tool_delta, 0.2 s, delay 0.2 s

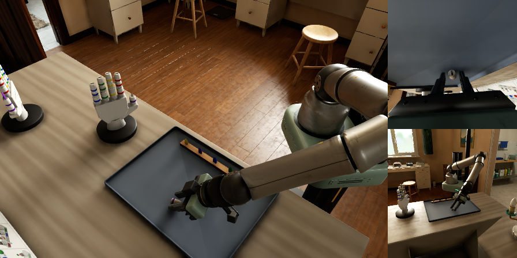R -44 722 430, -66 71 27, -38 0 -93, 34. Base. Camera 743, 0 71 70, 100 -1 0

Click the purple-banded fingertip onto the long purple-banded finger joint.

R499500500500500500466 B500500500
